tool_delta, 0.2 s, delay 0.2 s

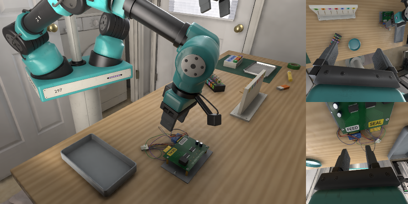R 65 326 458, -19 97 16, -65 0 -76, 44. L 223 83 786, 12 87 -49, -82 -19 -54, 94. Camera 406, 2 51 86, 100 -3 0

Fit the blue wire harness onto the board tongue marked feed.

R474501472502548500521 L500500500
